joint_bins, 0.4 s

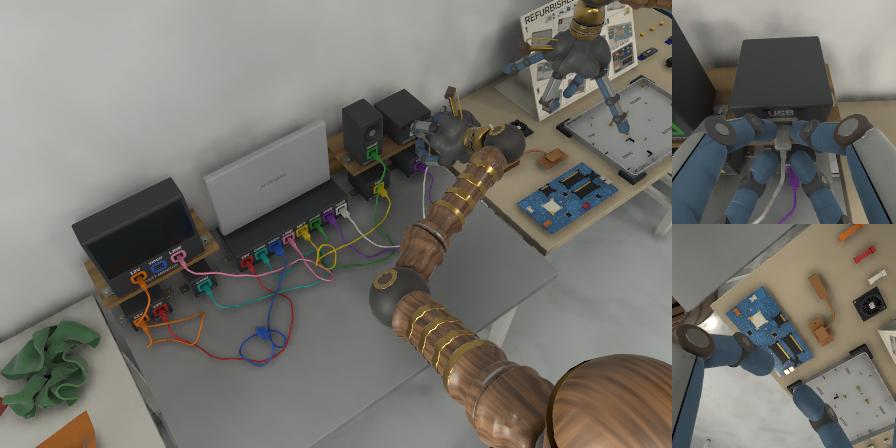R joints 65 96 -88 104 -84 90 -61, 657 -400 298, 0 1 -100, 17 -99 -1, 32, tips 0 -25 163, 143 0 160, 0 26 163, -146 0 157. L joints -1 58 -75 79 0 -80 -152, 857 -190 166, 84 1 -55, 38 -74 56, 24, tips 0 22 179, 22 0 180, 0 -22 177, -22 0 177. Torso joints 352. Base. Camera 87 530 1184, 52 -30 -80, -56 -83 -5

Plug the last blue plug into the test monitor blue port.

128 128 128 128 128 128 128 41 128 128 128 128 128 128 128 128 128 128 128 128 126 131 135 126 144 124 120 43 128 129 126 128 128 128 128 130 129 131 129 129 128 128 128 128
